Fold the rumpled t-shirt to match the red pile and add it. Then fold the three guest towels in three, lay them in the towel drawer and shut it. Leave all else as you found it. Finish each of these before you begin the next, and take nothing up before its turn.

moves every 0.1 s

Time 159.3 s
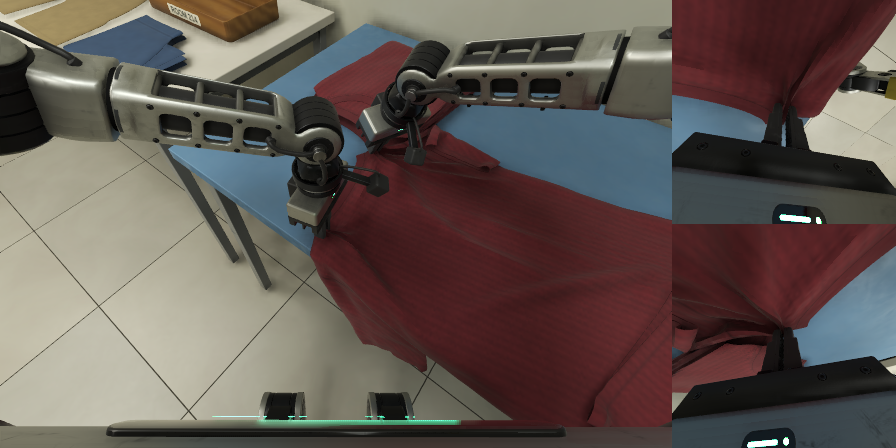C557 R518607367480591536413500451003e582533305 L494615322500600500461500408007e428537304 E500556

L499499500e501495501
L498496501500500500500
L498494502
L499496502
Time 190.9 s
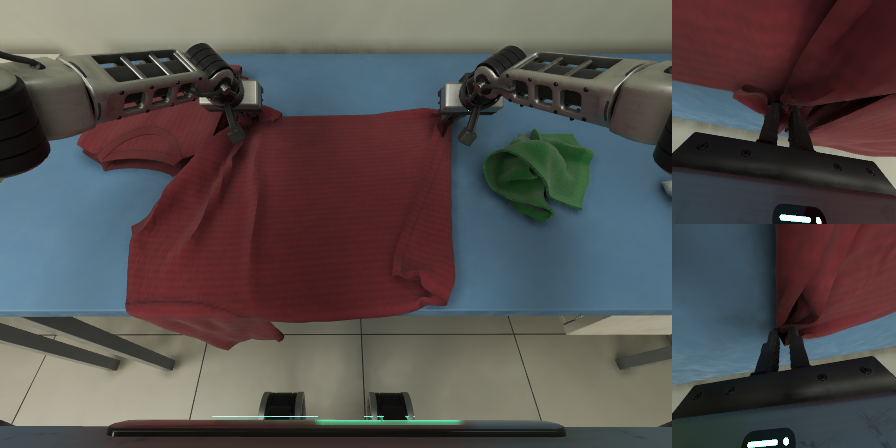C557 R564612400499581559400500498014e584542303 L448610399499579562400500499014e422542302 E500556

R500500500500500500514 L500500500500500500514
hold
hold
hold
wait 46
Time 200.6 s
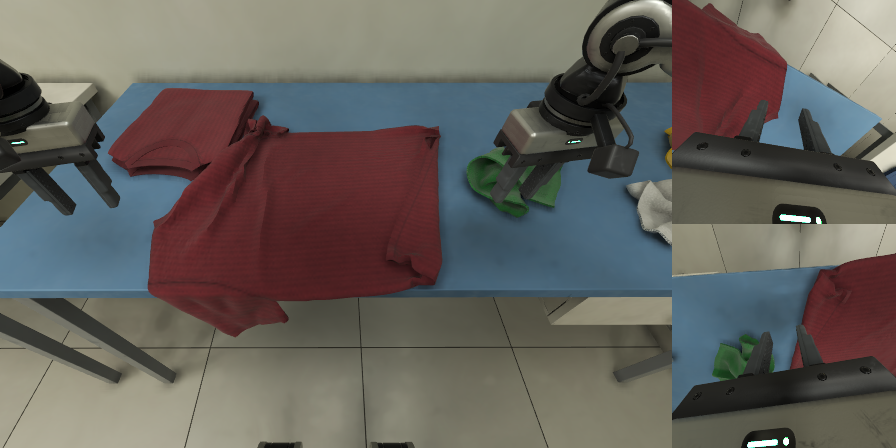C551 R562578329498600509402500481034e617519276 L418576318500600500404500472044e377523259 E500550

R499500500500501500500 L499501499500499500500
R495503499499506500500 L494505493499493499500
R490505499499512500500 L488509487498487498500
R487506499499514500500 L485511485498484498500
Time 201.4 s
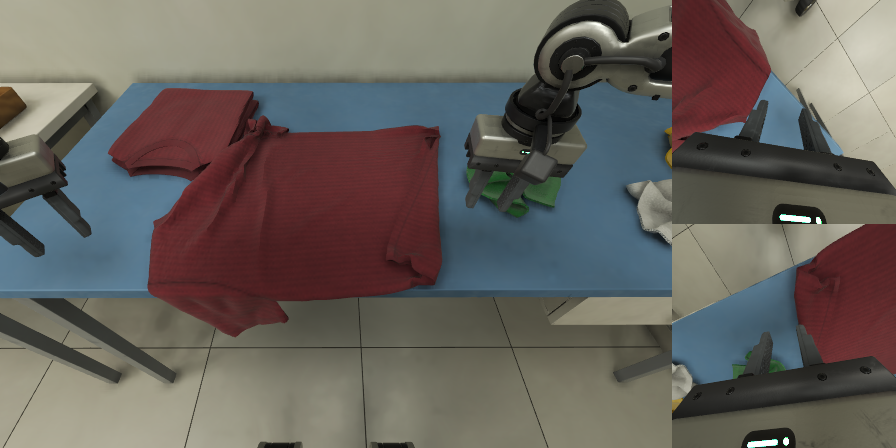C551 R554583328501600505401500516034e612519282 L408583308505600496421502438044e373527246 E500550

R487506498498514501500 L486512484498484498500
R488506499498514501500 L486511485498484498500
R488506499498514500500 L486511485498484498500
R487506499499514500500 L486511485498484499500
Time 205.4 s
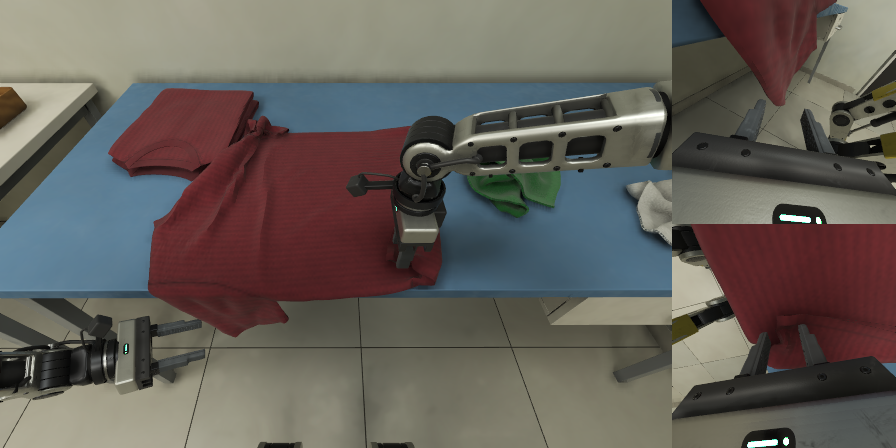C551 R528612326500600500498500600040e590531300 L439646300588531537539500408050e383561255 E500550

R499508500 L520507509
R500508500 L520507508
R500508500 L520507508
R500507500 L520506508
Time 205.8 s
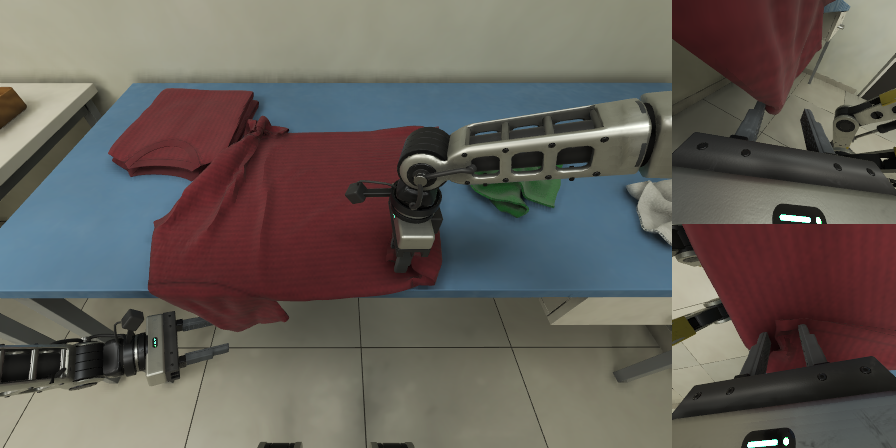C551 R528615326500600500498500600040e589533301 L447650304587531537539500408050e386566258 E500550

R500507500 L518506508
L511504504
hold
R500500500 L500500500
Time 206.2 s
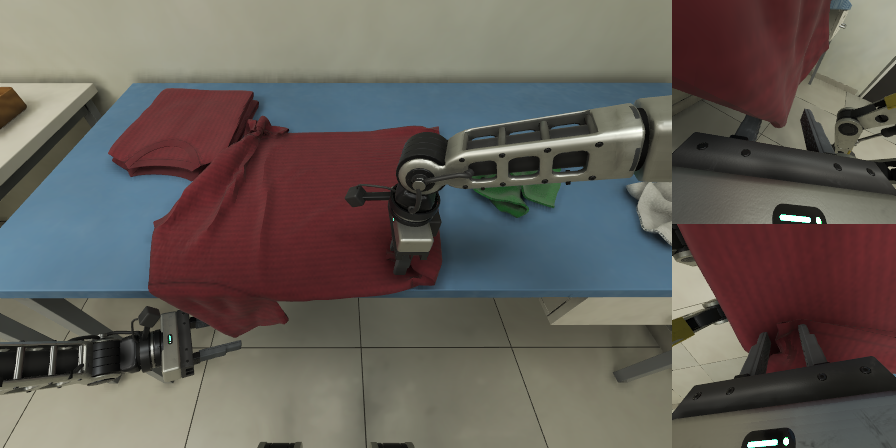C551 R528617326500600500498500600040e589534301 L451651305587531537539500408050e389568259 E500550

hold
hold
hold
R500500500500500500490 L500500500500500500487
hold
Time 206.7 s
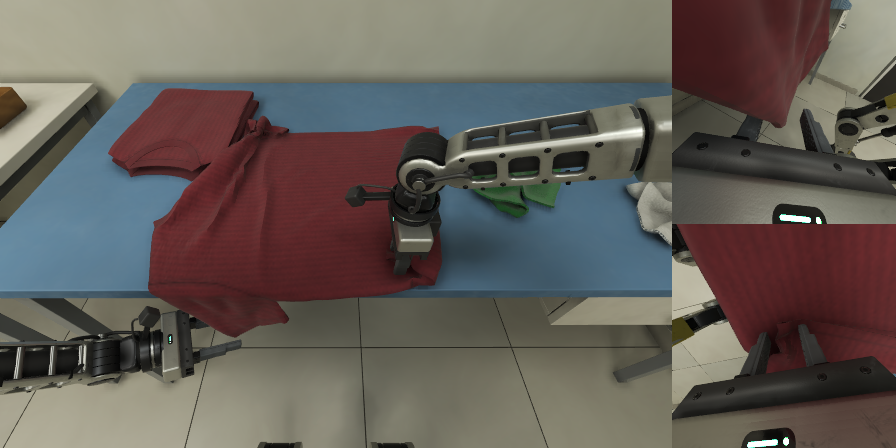C551 R528617326500600500498500600033e589534301 L451651305587531537539500408037e389568259 E500550

hold
hold
hold
hold
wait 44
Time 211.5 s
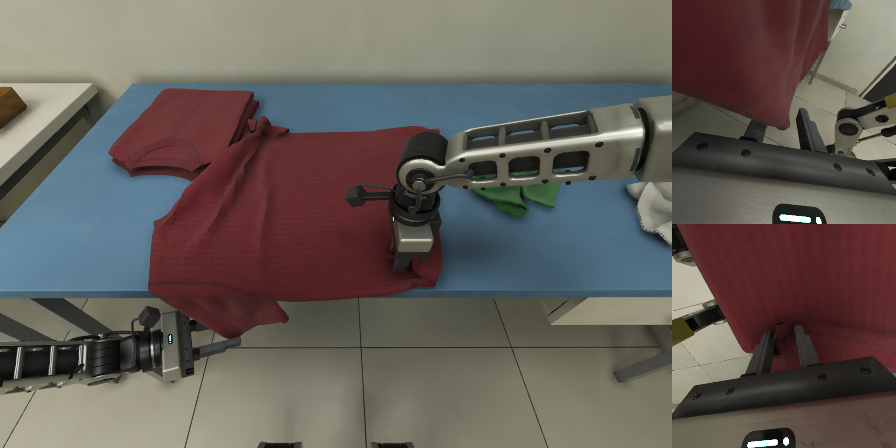C551 R528617326500600500498500600030e589534301 L451651305587531537539500408037e389568259 E500550

R500500500500500500490 L500500500500500500488
hold
hold
hold
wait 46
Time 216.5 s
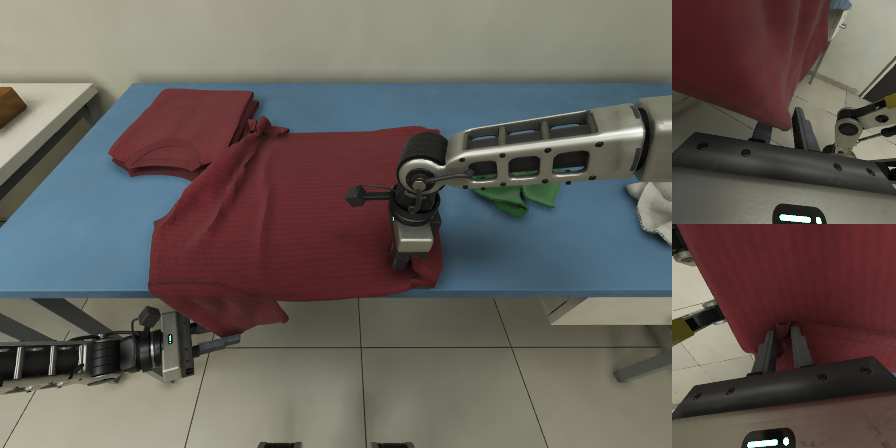C551 R528617326500600500498500600020e589534301 L451651305587531537539500408025e389568259 E500550

R500501500500500500490 L500500500500500500490
L500500500500500500490
L500500500500500500490
R500500500500500500497 L500500500500500500497
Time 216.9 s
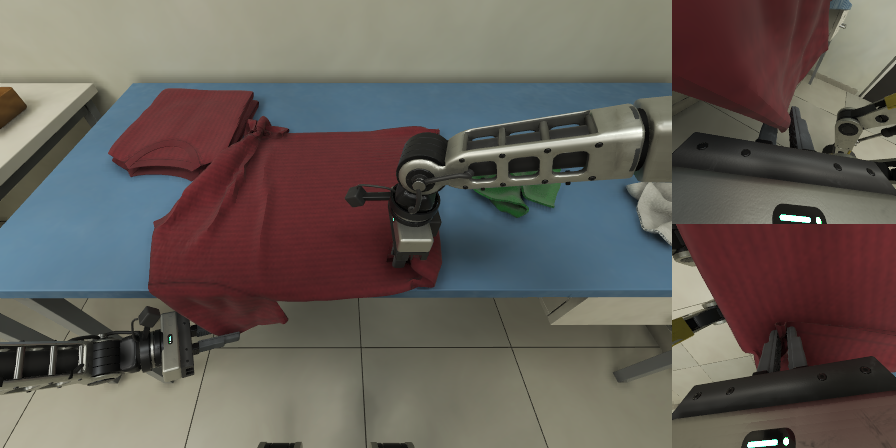C551 R528617326500600500498500600006e589534301 L451651305587531537539500408012e389568259 E500550

hold
R500500500499500500504
R500500500499500500495 L500500500500500500494
R500500499500500500500 L500500500500500500494
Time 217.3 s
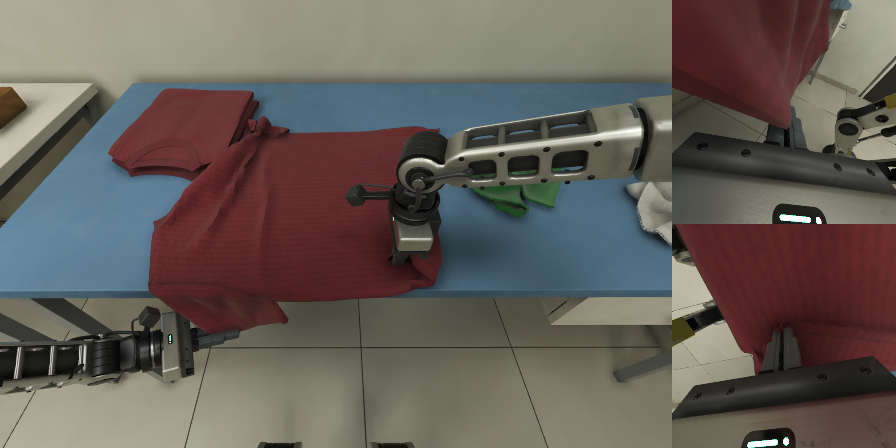C551 R528617326500600500498500600003e589534301 L451651305587531537539500408003e389568259 E500550

L500500500500500500495
hold
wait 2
R501499500500501500500 L500499499499500500500
R504494500500505500500 L499497495496499499500
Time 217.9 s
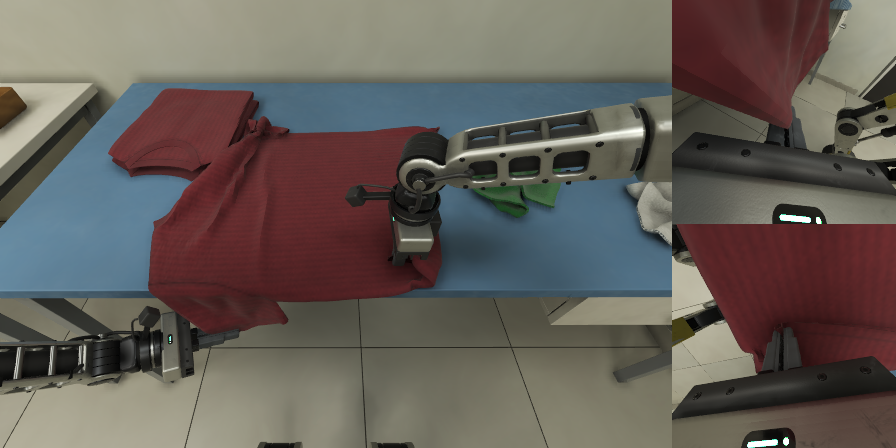C551 R528617326500600500498500600003e589534301 L451651305587531537539500408003e388568259 E500550

R506488499500509500500 L499494490493498497500
R507485499500511500500 L499493488492497496500
R508485499500510500500 L499494488493498497500e494492498
R505491500500506500500 L500496493496499498500
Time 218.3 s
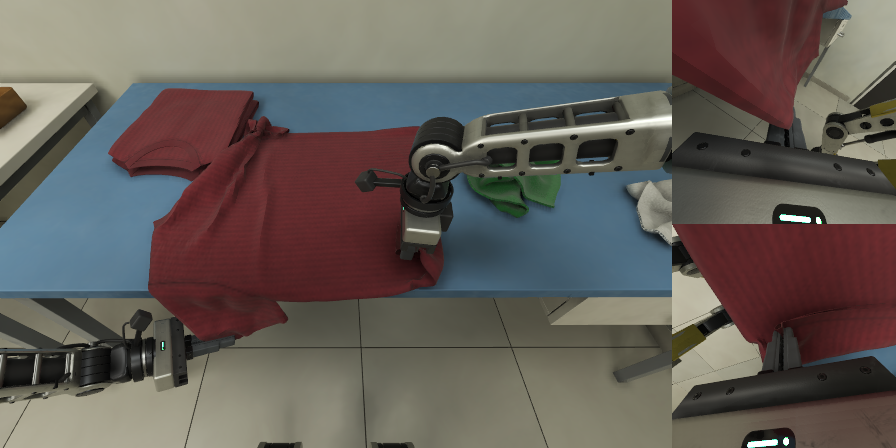C551 R531611325500600500513500599003e593531299 L451648300588531537542488410003e386565257 E500550

hold
L500500500
hold
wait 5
R500500500500501500500
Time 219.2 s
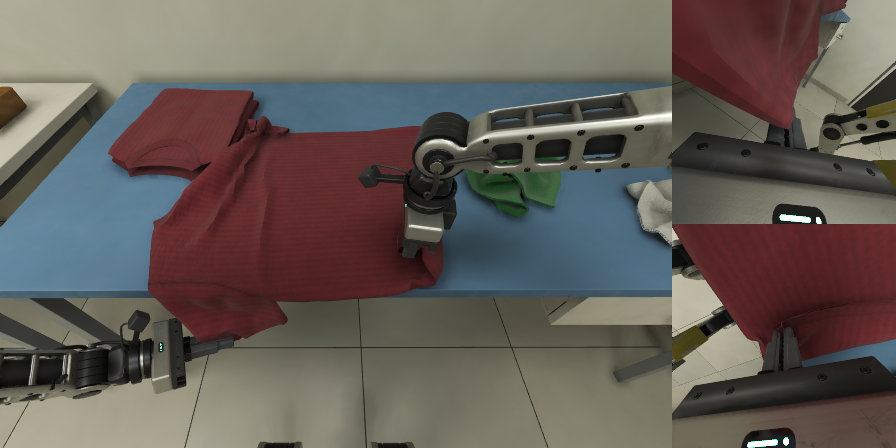C551 R531610325500600500515500599003e594530298 L451648300588531537543487410003e385564257 E500550

R500499499 L500500499499500500500
R505495499500506500500 L500497495495498499500
R512489499500511500500 L499493491491497497500
R515487498500514500500 L499491489489496497500
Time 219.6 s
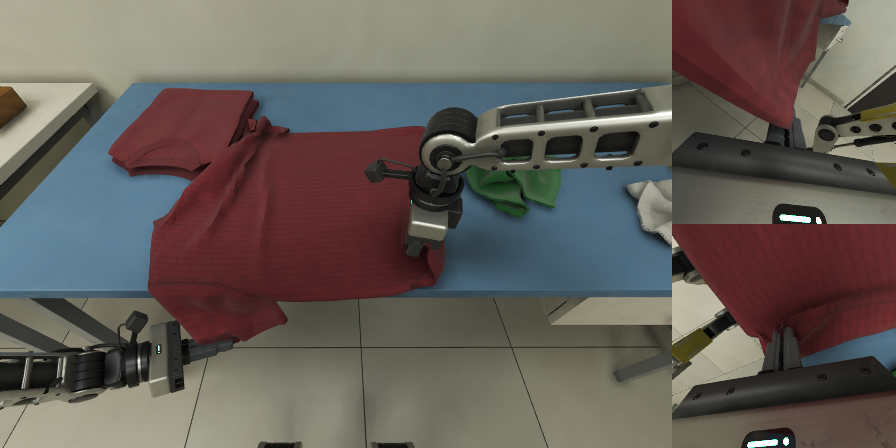C551 R534607325500600500524500597003e596529297 L451646298587531537544480413003e384563256 E500550

R515488498500514500500 L499492489489496497500
R515487498500514500500 L499492489489496496500
R515487498499514500500 L500491489488496496500
R515487498499514500500e512491490 L499491489488496497500
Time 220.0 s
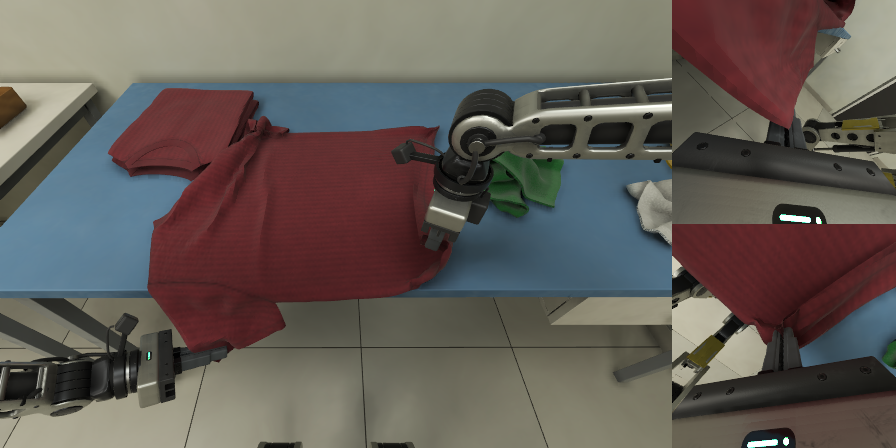C551 R540602324500600500545500589003e602526293 L451642293587533537548462421003e381558253 E500550

R515488497500514499500e510491491 L499491489489496497500
R516493495500515499500e512495489 L500488490488495497500
R517498493500516500500 L500485491486494498500
R518500491500517500500 L500483491485494498500
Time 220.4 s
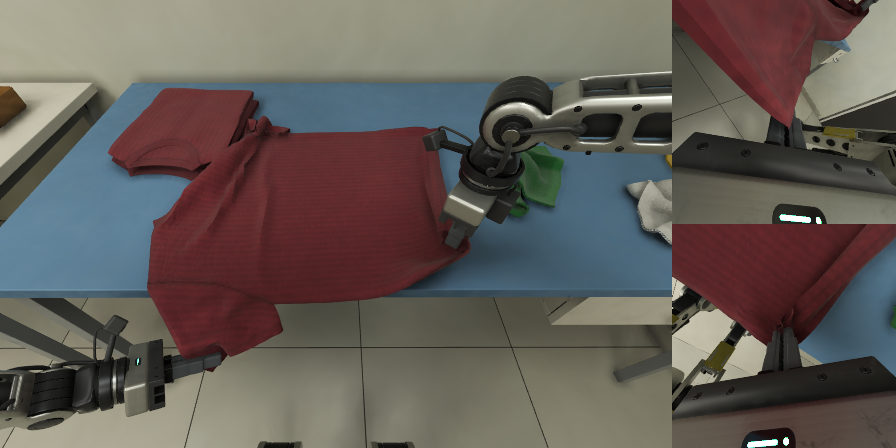C551 R548598322500600500564500577003e608524288 L451637289585537537552446434003e377552250 E500550

R518499490500517500500 L500482491485494498500
R518500490500517500500 L500483491485494499500
R518500491500517500500 L500482491485494499500
R518500491499517500500 L500482491485494498500
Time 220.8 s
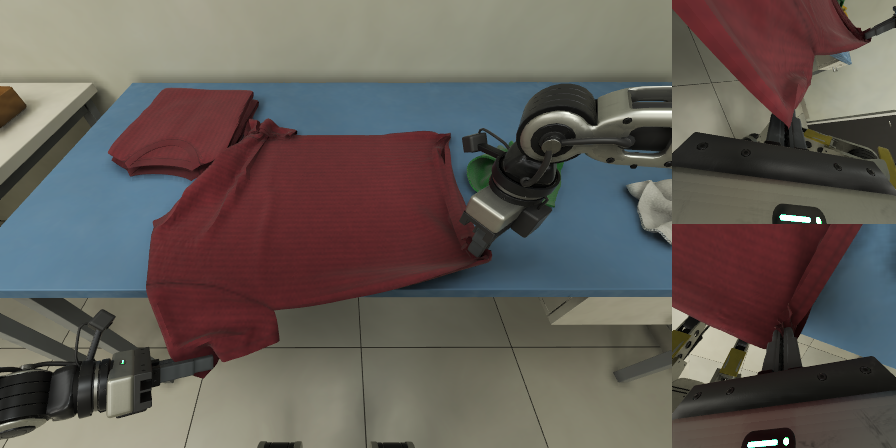C551 R556598318500600500582500557003e615524280 L451629284583543536556432454003e374544243 E500550

R518501491499516499500 L500483492485494498500
R517505489500515499500 L501484493487494499500
R515510488500515500500 L501484495488494500500
R514513488500514500500 L500484496488493500500
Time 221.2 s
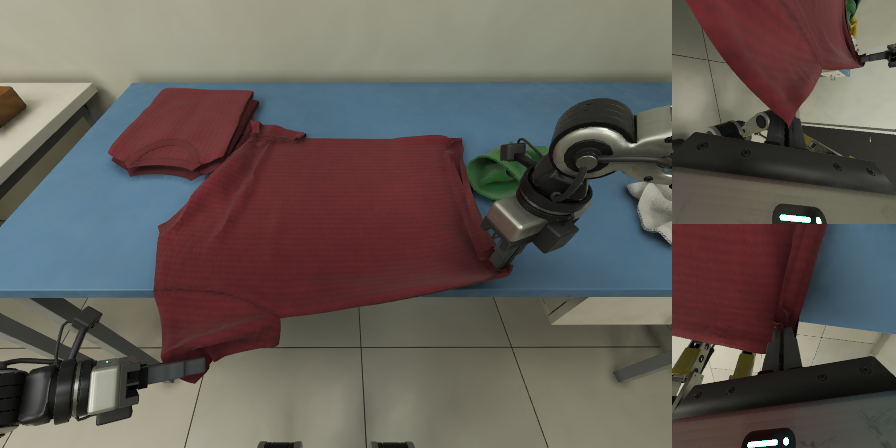C551 R563600314500600500592500538003e620526273 L451622282581548534558424472003e372537236 E500550

R513513488500514500500 L500485497489493499500
R513513488500514500500 L501485496489494499500
R513513488500514500500 L501485496488494499500
R514513488500514500500 L500485497488493500500
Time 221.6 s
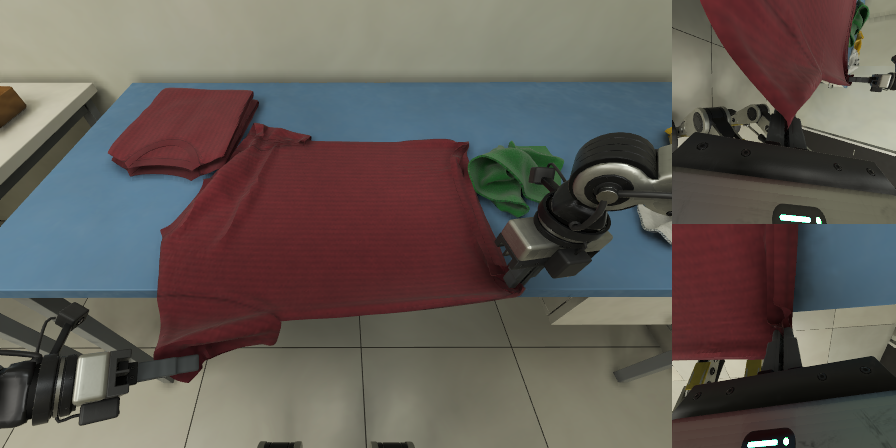C551 R569606308500600500599500515003e624529267 L451615280577554533559419494003e372532229 E500550

R513512488500513500500e506501486 L500485497489493500500e500494491
R508507493500508499500 L500491498493496500500e500492494
R503502498 L499497499e500497498
Le500499499
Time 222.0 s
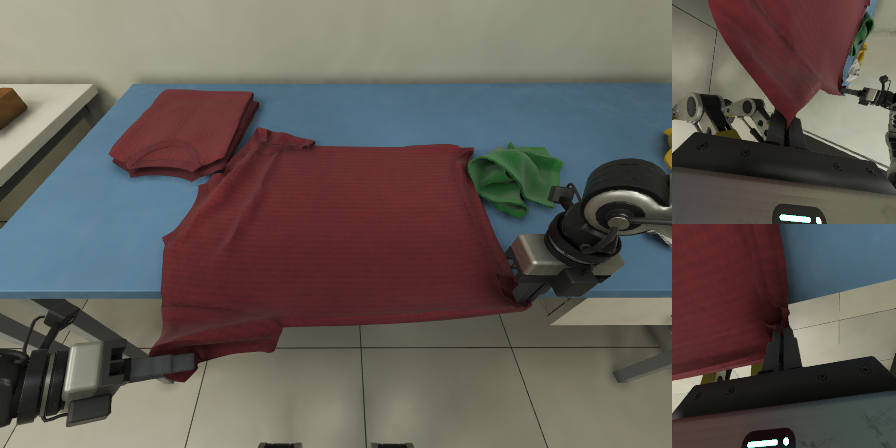C551 R573610305500600500600500502003e626530263 L451611279575558532559420506003e372530225 E500550

R500500500500500500500
L500500500500499500500
L500500500
hold
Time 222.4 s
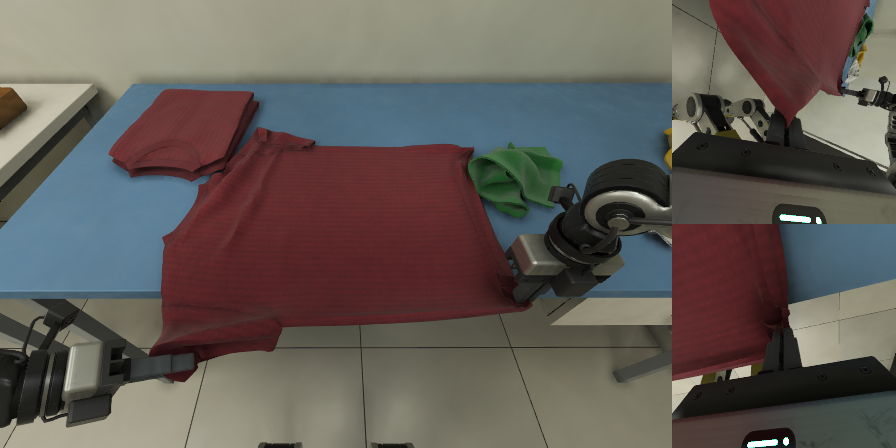C551 R573610305500600500600500502003e626530263 L451611279575557532559419506003e372530225 E500550

hold
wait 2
R501497501500507500500 L501491504496499498500
R500493502500515500500 L501483508492499496500
R500492503500517500500 L501481509491499496500
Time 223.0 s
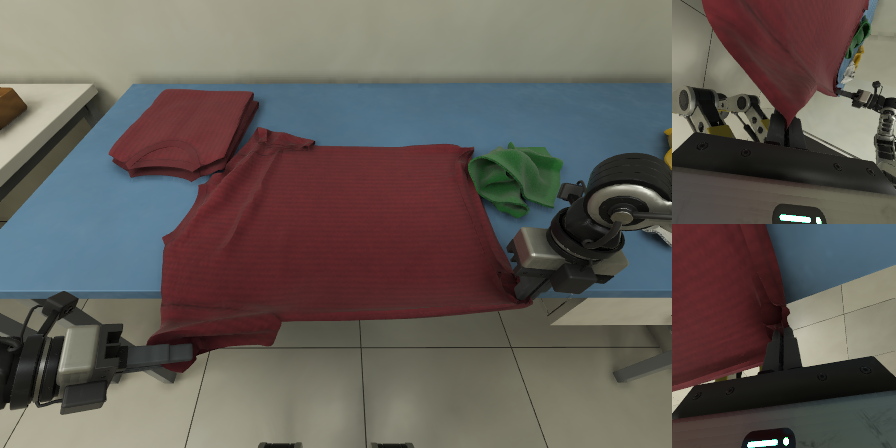C551 R573609306500600500599500487003e626530263 L451607281577557529556418513003e372529225 E500550

R500492503500517500500 L501481509491498496500
R500493503500517500500 L501480509491498497500
R500493502500517500500 L501480509491498497500
R499492503500517500500 L501480509491498496500
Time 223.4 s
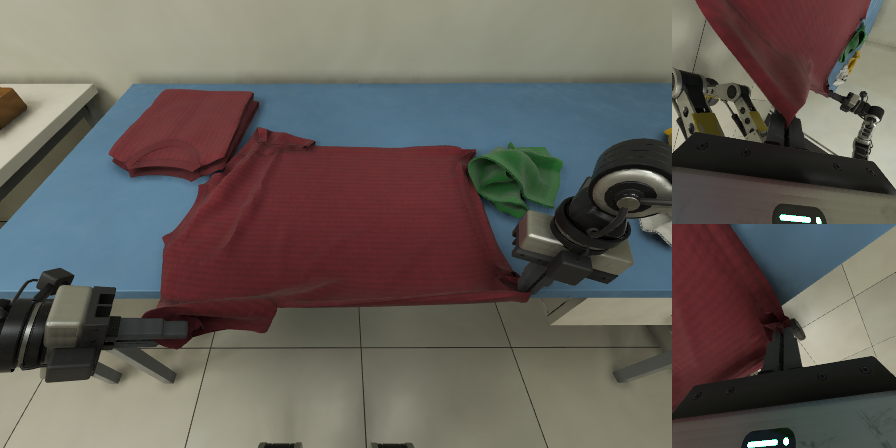C551 R573605307500600500592500462003e626529263 L452598285579557523551418526003e372527225 E500550

R499492503500517500500 L501480510492498496500
R499493502500516500500 L501480510492498496500
R500493502500516500500 L502481510491498496500
R500493503500517500500 L502481510491498496500
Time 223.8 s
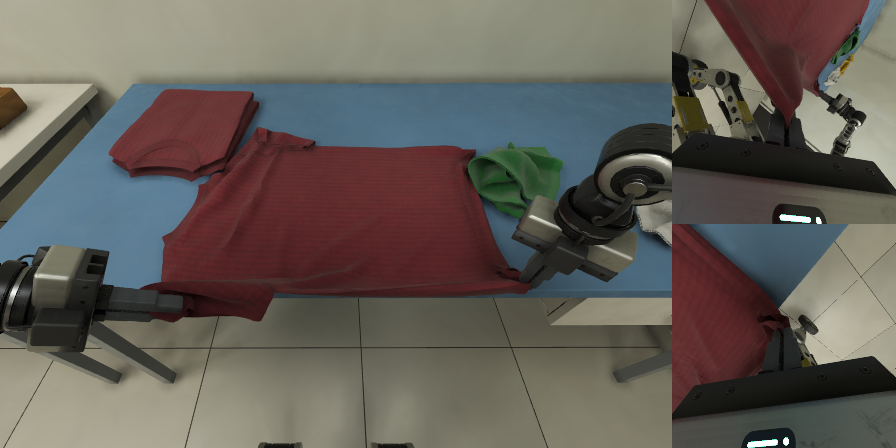C551 R573602308500600500580500440003e626529263 L452589290582554518545419538003e372526225 E500550

R500493503500517500500 L501481510491498497500
R499493506500516500500 L502484514491496499500
R499494509500515500500 L502488518491493502500
R500495510500515500500 L502490520491492504500
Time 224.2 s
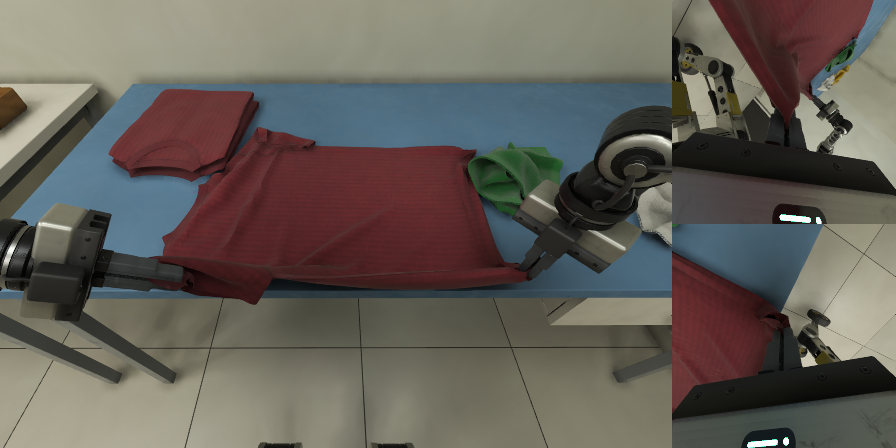C551 R572599311500600500562500422003e625528264 L453582296580557517542426552003e372528229 E500550

R500495509500515500500 L502490520491493505500
R499495509500514500500e496495507 L502490520490493505500
R500495510500515500500e496494507 L502490520490492504500
R500495510500515500500 L502490520491492504500
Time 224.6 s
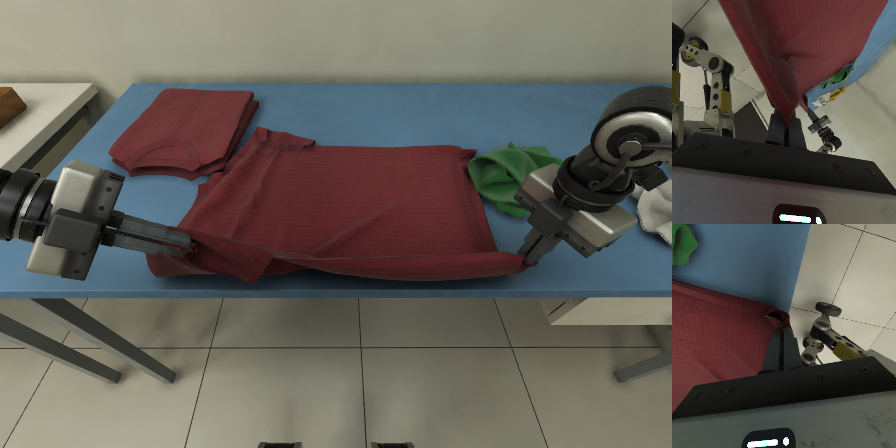C551 R572596315500600500543500409003e624526267 L454577305575565516540437567003e372531236 E500550

R500495510500515500500 L502489519491492504500
R499494510500515500500 L502489519490492504500
R499494510500515500500 L502490519490493504500
R500495510500515500500 L502490519490493504500e508510527
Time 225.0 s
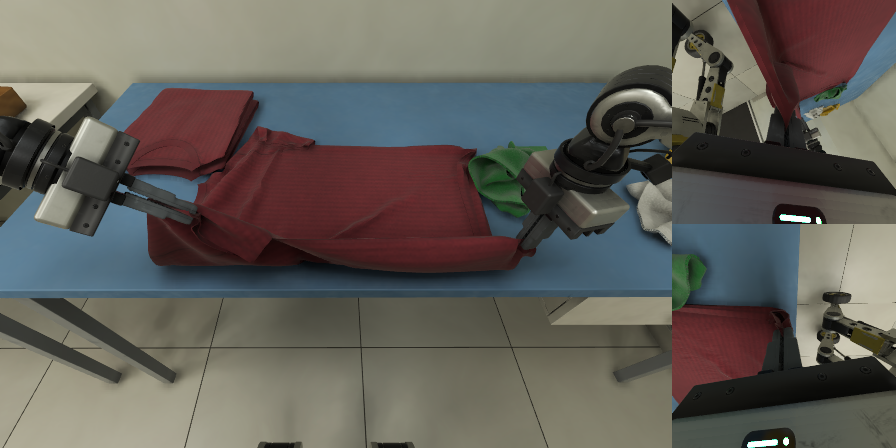C551 R572594320500600500520500402003e622525270 L454573314569571514535450579003e373535247 E500550

R500496509500514500500 L502491518491493504500
R499497505500508500500 L501495511495496503500
hold
L500499500500499500500
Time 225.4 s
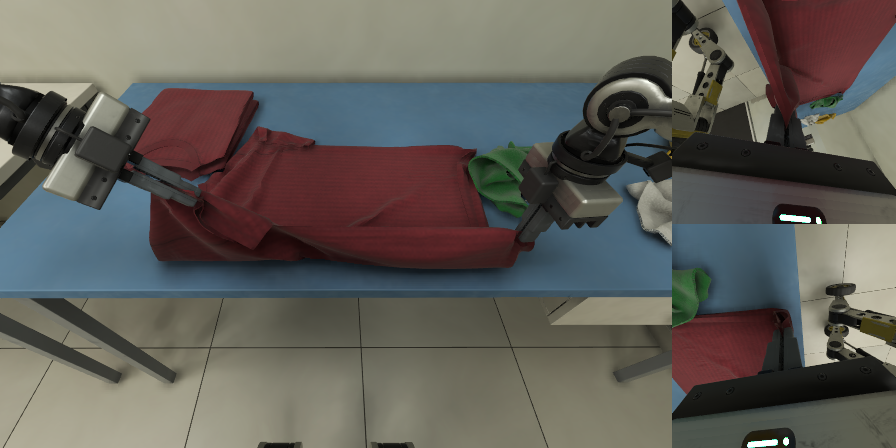C551 R572593322500600500510500401003e621525271 L455571318566574513532457584003e375537253 E500550

L500500499
hold
hold
hold
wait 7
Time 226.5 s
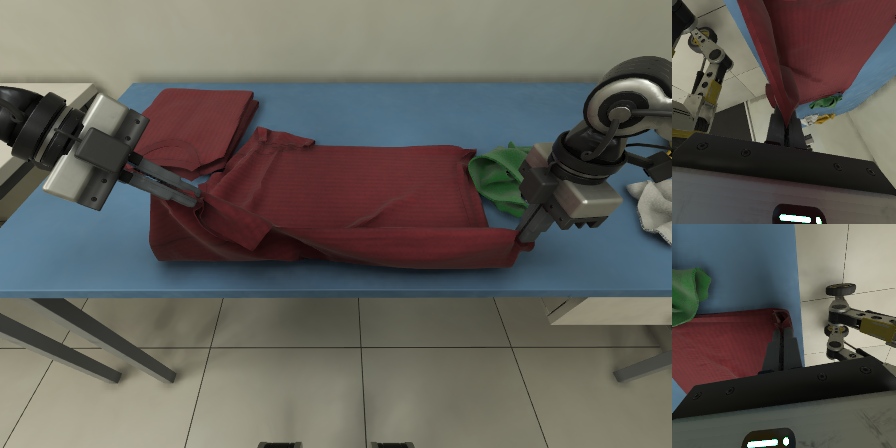C551 R572593322500600500511500401003e621525271 L455571318566574513532457584003e375537253 E500550

R501505506500502500500 L500507514496497502500
R501509512500503500500 L501513528493494503500
R501511515500503500500 L502516534493493504500
R500511514 L501516533493492505500
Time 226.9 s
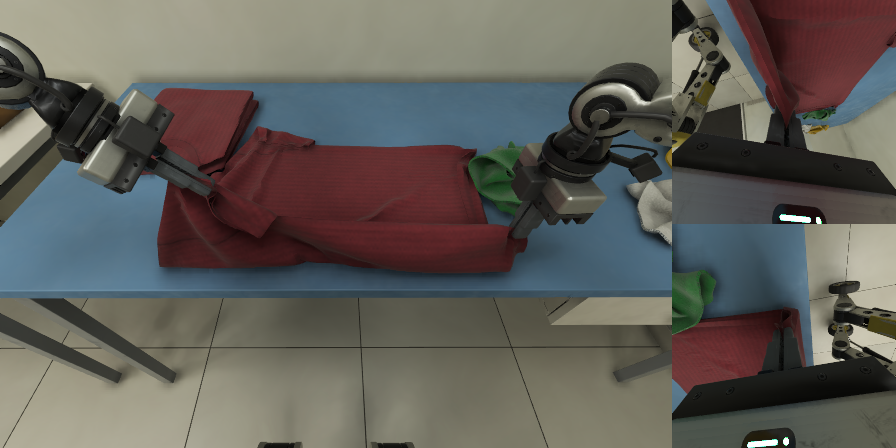C551 R572597327500600500507500400003e619526274 L455576329561578511526467591003e379541262 E500550

R500510514501503500500 L501515532493491504500
R501510514500503500500 L501515532493492504500
R501511514500503500500 L501515532493492504500
R500511513 L501516531493492504500
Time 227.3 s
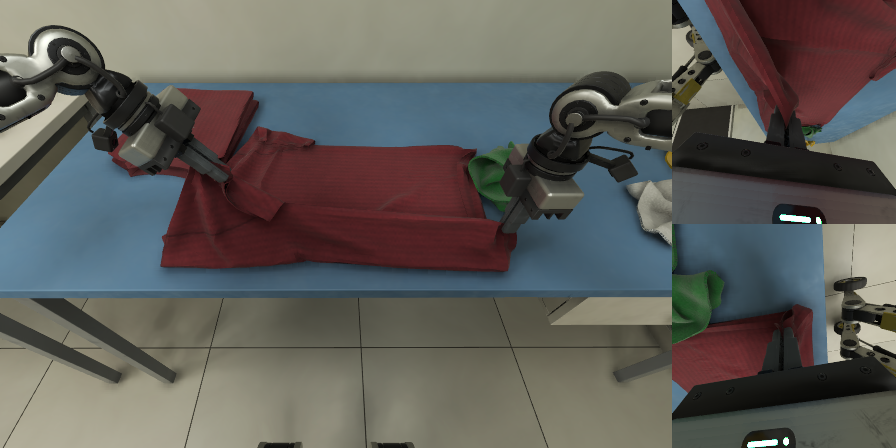C551 R572602333500600500503500400003e616527279 L455583344555583509516479596003e387543275 E500550

R500511510500502500500 L501521525495495504500
R501510508 L501524519498498503500
R501510507 L500526516499499503500
R501510507 L500526516499499503500
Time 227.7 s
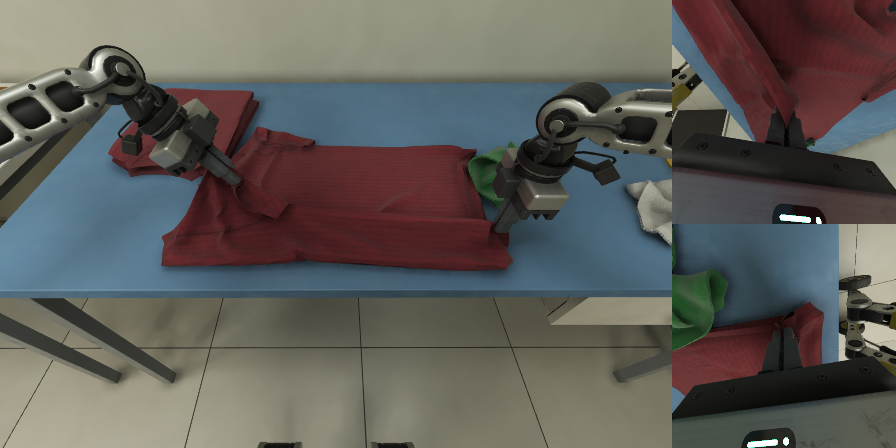C551 R572606337500600499501499400003e614529282 L455594352551586507514484598003e395547283 E500550

R500510507 L500527517498499503500
R500511506 L500527517498499503500
R501511506 L500526517499499503500
R501510506 L500524516499499503500
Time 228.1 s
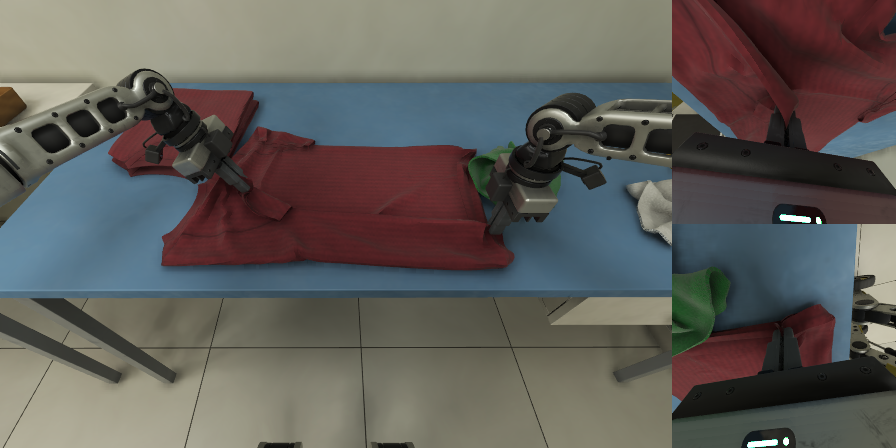C551 R572611340500600500501500400003e612531284 L455606360548588505513488598003e404550289 E500550

R500506504501500500500 L500515509
hold
L499500500
hold
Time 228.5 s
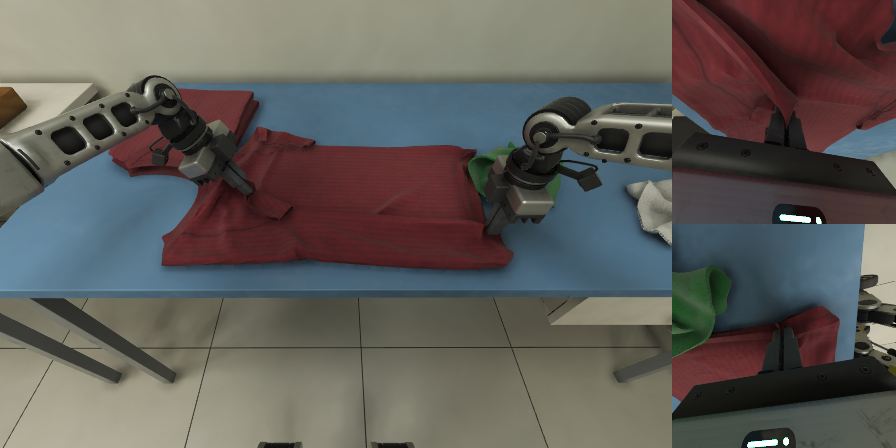C551 R572612340500600500501500400003e611532285 L455608361547588505513488598003e407551291 E500550

hold
hold
hold
R500499501
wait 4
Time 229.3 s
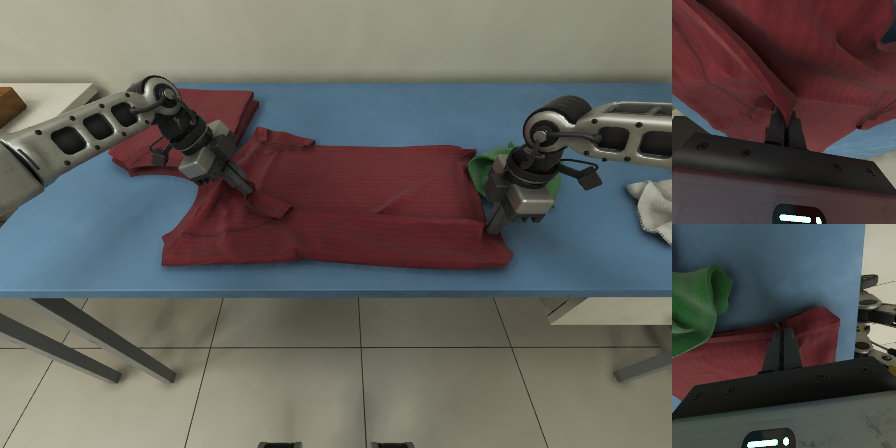C551 R572612340500600500501500400003e611532285 L455608361547588505513488598003e407551291 E500550

R501502500 L501502507
R501504500 L501504514
R501505500 L502504517
R501504500 L502504518
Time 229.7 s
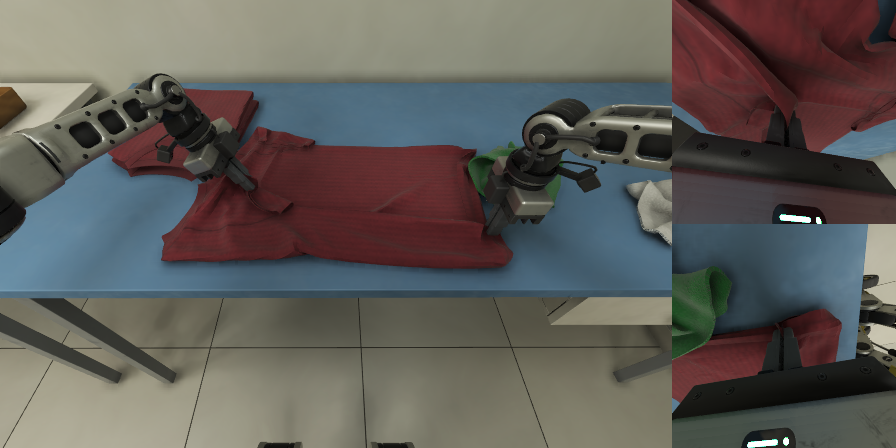C551 R573613340500600500501500400003e611533285 L455610366547588504513488598003e413551294 E500550

R501504500 L501504518
R501504500e499498501 L501505516
R500503500 L501508512
L500511509
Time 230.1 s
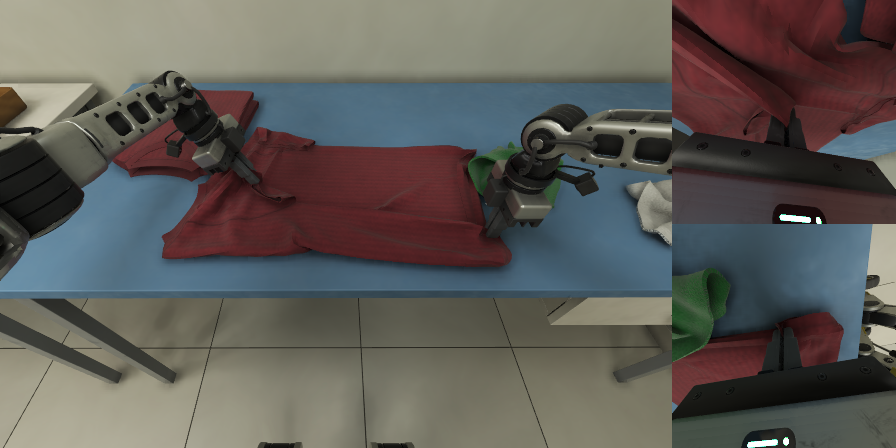C551 R573615341500600500501500400003e611533285 L456612373547588504513488598003e426550300 E500550

L500508505
hold
hold
hold
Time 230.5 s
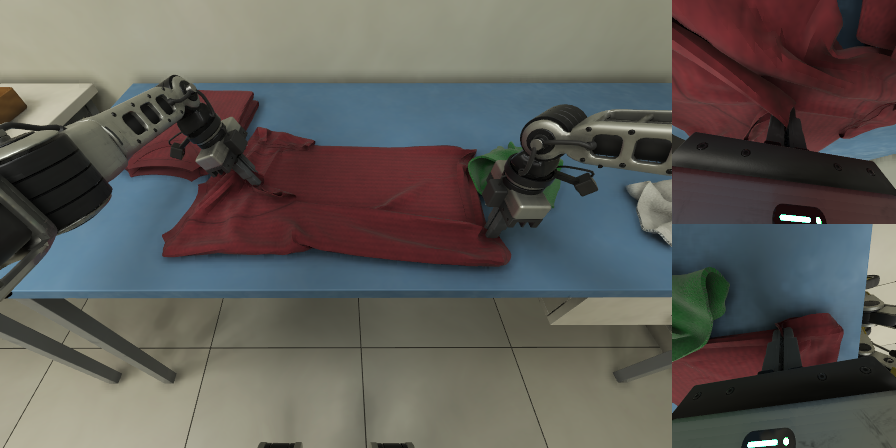C551 R573615340500600500501500400003e611533285 L456614374547588505513488598003e431550301 E500550

hold
R500500500499500500512 L500501500500500500515
hold
R500500500500500500500 L500500500
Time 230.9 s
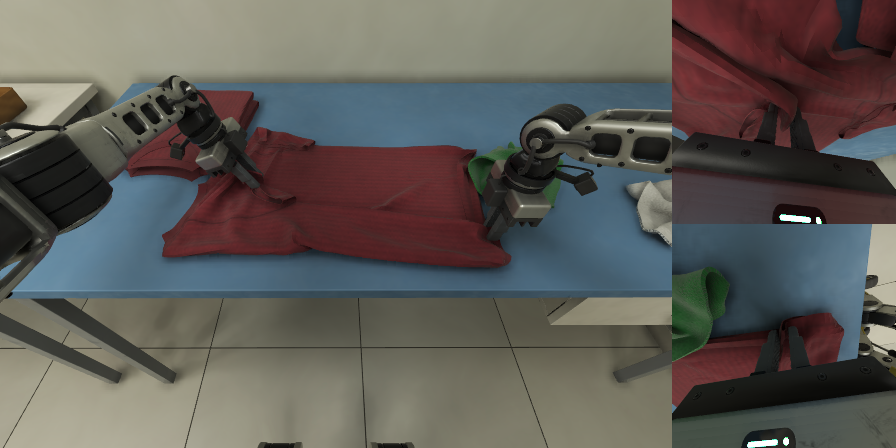C551 R573615340500600500502500400015e611533285 L456615374547588505513488598018e431550301 E500550

hold
R500500500500500500515 L500500500500500500518
hold
hold
hold
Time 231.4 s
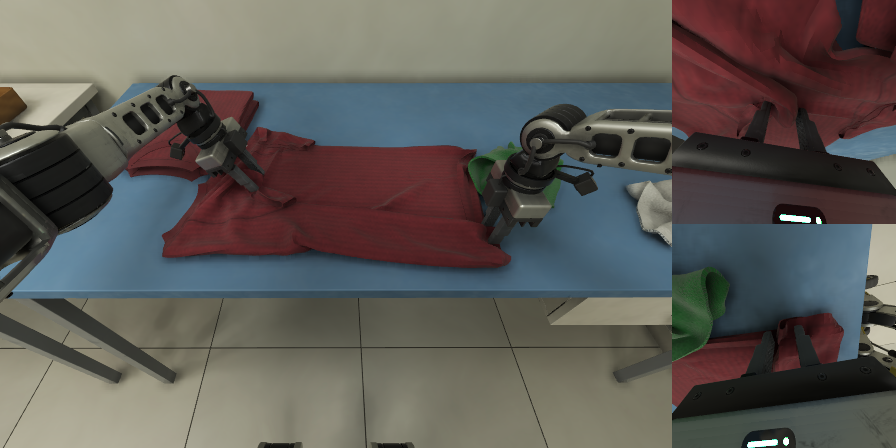C551 R573615340500600500502500400030e611533285 L456615374547588505513488598036e431550301 E500550

R501495500 L498494500
R501485500 L495482502
R501477500 L492474503
R501476500 L492472503
